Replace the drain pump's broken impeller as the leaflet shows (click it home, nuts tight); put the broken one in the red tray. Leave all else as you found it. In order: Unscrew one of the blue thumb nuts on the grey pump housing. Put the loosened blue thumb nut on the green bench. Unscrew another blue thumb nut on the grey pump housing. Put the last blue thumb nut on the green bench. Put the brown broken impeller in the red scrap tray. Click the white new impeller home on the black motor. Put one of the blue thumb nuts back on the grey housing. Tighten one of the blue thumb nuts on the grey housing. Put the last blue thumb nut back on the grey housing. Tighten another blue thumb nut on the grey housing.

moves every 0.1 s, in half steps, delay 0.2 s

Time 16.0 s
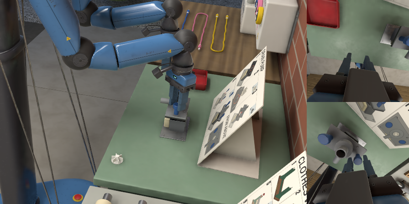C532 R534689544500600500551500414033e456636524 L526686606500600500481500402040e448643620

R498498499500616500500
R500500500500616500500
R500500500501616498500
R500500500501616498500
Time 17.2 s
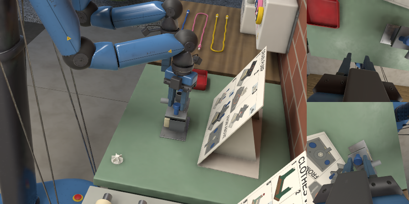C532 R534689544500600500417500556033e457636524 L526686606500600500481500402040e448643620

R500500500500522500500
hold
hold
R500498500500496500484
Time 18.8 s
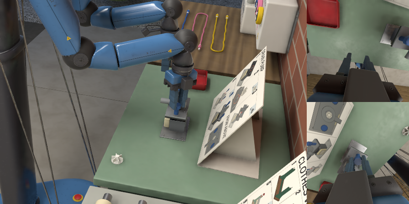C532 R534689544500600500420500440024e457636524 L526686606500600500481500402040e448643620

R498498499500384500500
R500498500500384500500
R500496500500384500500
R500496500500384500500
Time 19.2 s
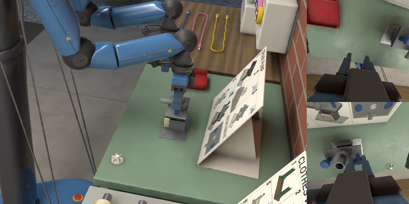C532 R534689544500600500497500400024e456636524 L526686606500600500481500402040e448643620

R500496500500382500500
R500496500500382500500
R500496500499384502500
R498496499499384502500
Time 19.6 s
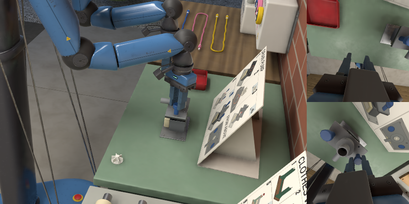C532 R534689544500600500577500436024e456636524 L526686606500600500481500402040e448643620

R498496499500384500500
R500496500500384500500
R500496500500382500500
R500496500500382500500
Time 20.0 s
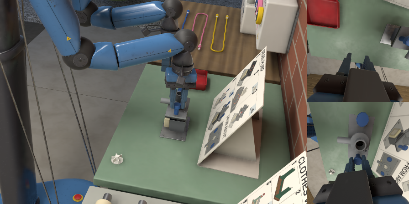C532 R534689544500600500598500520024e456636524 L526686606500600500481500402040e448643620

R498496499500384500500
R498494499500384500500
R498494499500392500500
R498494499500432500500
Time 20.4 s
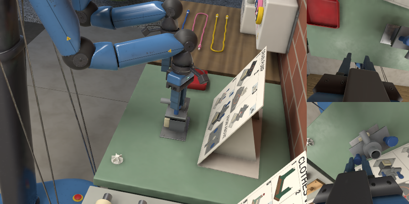C532 R534689544500600500545500589024e456636524 L526686606500600500481500402040e448643620

hold
hold
hold
R500498500500504500510
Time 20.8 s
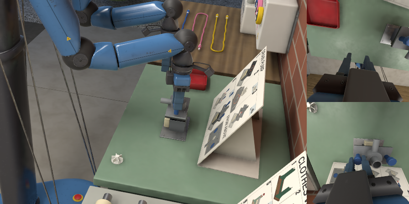C532 R534689544500600500495500600024e456636524 L526686606500600500481500402040e448643620

R498500499500516500509
R498500499500556500500
R498500499500596500500
R500500500500612500500
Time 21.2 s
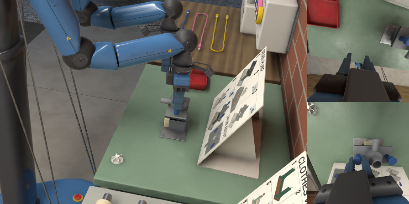C532 R534689544500600500500500600024e456636524 L526686606500600500481500402040e448643620

R500500500500616500500
R500500500500616500500
R498500499500616500500
R498500499500618500500
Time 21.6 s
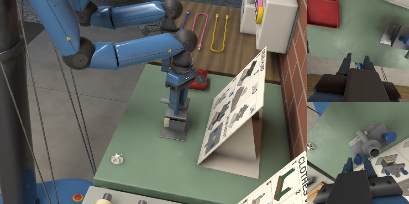C532 R534689544500600500572500569033e456636524 L526686606500600500481500402040e448643620

R500500500500616500500
R499500502500616500500
R499500502500616500500
R500500500502616501500
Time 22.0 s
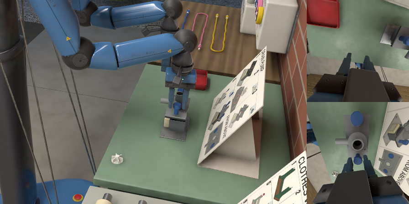C532 R534689544500600500599500486033e456636524 L526686606500600500481500402040e448643620

R500498500502616501500
R500498500500618500500
R500498500500618500500
R500500500500616500500
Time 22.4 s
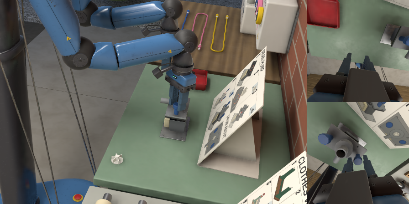C532 R534689544500600500551500414033e457636524 L526686606500600500481500402040e448643620

R500500500500616500500
R500500500500616500500
R500498500500616500500
R498498499500616500500
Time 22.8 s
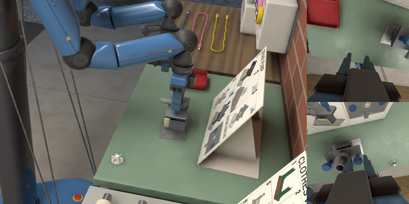C532 R534689544500600500464500407033e457636524 L526686606500600500481500402040e448643620

R500500500500616500500
R500500500500616500500
R500500500500616500500
R500500500500616500500
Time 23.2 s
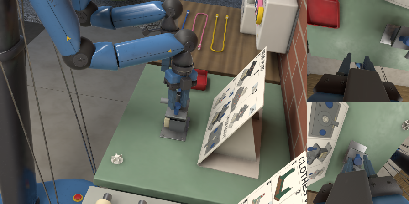C532 R534689544500600500405500470033e457636524 L526686606500600500481500402040e448643620

R500500500500618500500
R500498500498618499500
R498498499498608499500
R497500501500566500500
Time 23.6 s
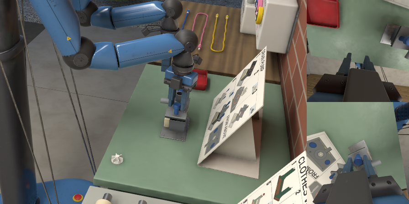C532 R534689544500600500417500556033e457636524 L526686606500600500481500402040e448643620

R500500500
hold
R500498500500500500500
hold
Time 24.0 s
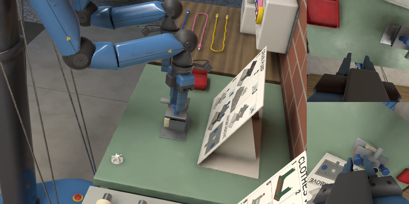C532 R534689544500600500456500590033e457636524 L526686606500600500481500402040e448643620

R499500502500500500483
R500500500500496500500
R500500500500484500500
R500500500500444500500
R500498500500404500500
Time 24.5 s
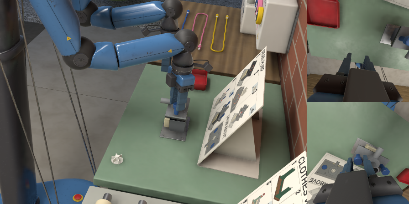C532 R534689544500600500455500589027e457636524 L526686606500600500481500402040e448643620

R500498500500388500500
R500498500500384500500
R500498500500384500500
R500498500500382500500
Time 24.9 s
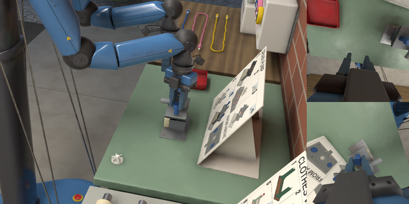C532 R534689544500600500411500546025e457636524 L526686606500600500481500402040e448643620

R500498500500382500500
R498498499502384501500
R498498499502384501500
R498498499500382500500
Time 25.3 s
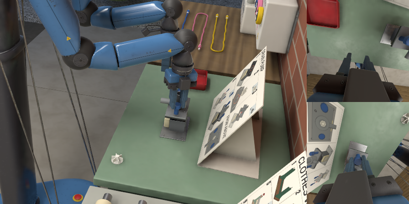C532 R534689544500600500409500459025e456636524 L526686606500600500481500402040e448643620

R498496499500382500500
R498496499500384500500
R498496499500384500500
R498496499500384500500
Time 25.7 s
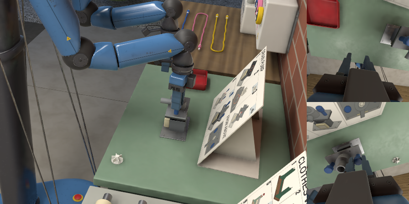C532 R534689544500600500475500403025e456636524 L526686606500600500481500402040e448643620

R498496499500384500500
R498496499500384500500
R498496499500382500500
R498496499500382500500
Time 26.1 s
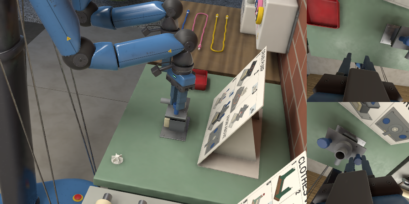C532 R534689544500600500560500420025e456636524 L526686606500600500481500402040e448643620

R498496499500384500500
R499496497500384500500
R499496497500384500500
R499494497500384500500
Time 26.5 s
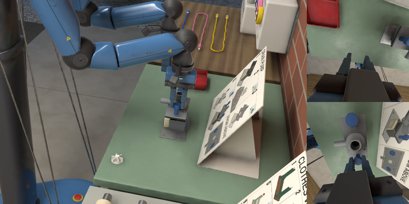C532 R534689544500600500600500498025e456636524 L526686606500600500481500402040e448643620

R499494497498382499500
R499494497498384499500
R501494498500384500500
R501494498500392500500
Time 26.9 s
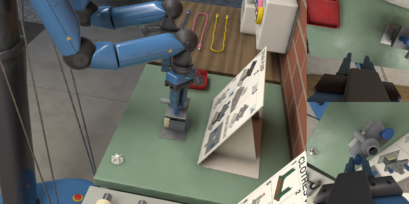C532 R534689544500600500564500577025e456636524 L526686606500600500481500402040e448643620

R501494498500432500500
hold
hold
hold
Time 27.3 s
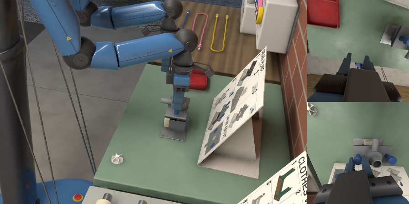C532 R534688544499600500496500600025e457636524 L526686606500600500481500402040e448643620

R501496498499504497510
R501498498499516497509
R501500498500556500500
R501500498500598500500
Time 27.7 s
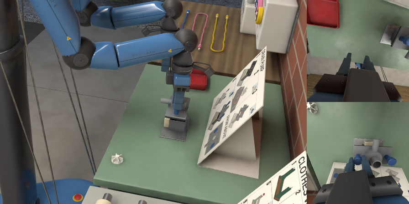C532 R534688544500600500497500600025e456636524 L526686606500600500481500402040e448643620

R500500500500614500500
R499500502500616500500
R497500501500616500500
R498498499500616500500
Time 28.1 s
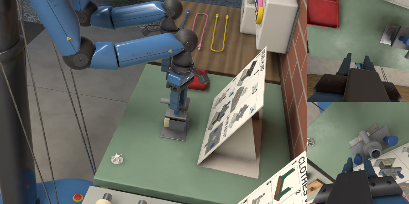C532 R534689544500600500564500577034e457636524 L526686606500600500481500402040e448643620

R500498500500616500500
R500500500500618500500
R500500500500618500500
R500500500500616500500
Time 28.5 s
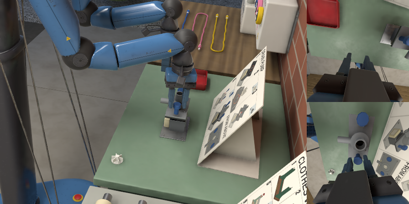C532 R534688544500600500600500498034e456636524 L526686606500600500481500402040e448643620

R500500500500616500500
R500500500500616500500
R500498500500616500500
R500498500500618500500
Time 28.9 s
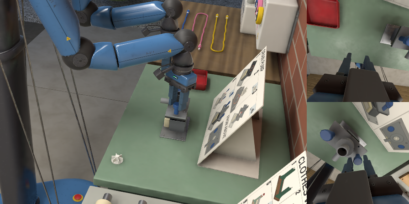C532 R534689544500600500569500428034e456636524 L526686606500600500481500402040e448643620

R500500500500616500500
R498500499500616500500
R500498500500618500500
R500498500500616500500
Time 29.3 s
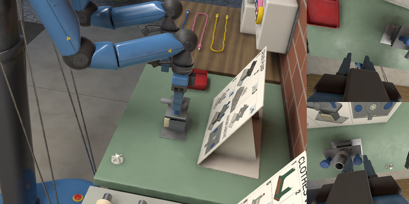C532 R534689544500600500475500403034e457636524 L526686606500600500481500402040e448643620

R500500500501616498500
R500500500501618498500
R498500499500618500500
R498500499500616500500
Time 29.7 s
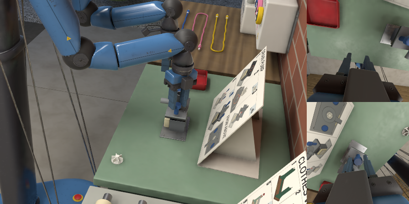C532 R534689544500600500409500459034e457636524 L526686606500600500481500402040e448643620

R499500502500616500500
R499498502500616500500
R500498500500616500500
R500500500500608500500
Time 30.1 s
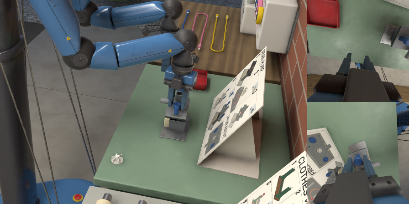C532 R534689544500600500411500546034e456636524 L526686606500600500481500402040e448643620

R500500500500568500500
hold
hold
hold
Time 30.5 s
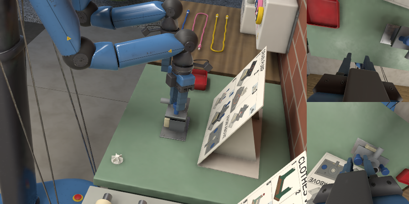C532 R534689544499600500456500590034e457636524 L526686606500600500481500402040e448643620

R500500500500496500483
R500500500500484500500
R500498500500444500500
R500498500500404500500
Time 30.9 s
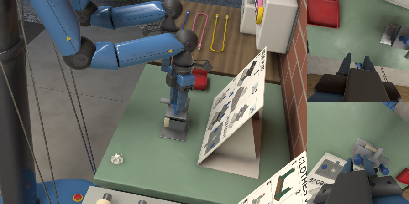C532 R534689544499600500454500589034e457636524 L526686606500600500481500402040e448643620

R500498500501388498500
R500496500501384498500
R500496500500384500500
R500496500498384499500
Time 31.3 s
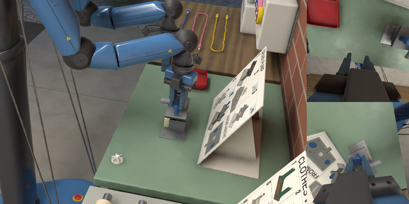C532 R534689544500600500407500536025e456636524 L526686606500600500481500402040e448643620

R500496500500382500500
R500496500500382500500
R500496500500384500500
R498496499500384500500
